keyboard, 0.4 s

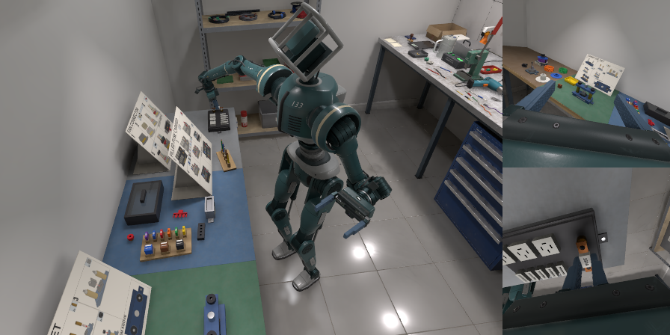R -258 959 1731, 26 97 2, -11 0 99, 18. L 216 718 582, -83 7 -56, -56 -5 83, 110. Base. Camera 1029, -3 65 76, 100 4 0

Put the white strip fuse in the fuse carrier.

R> f8 s1 x8
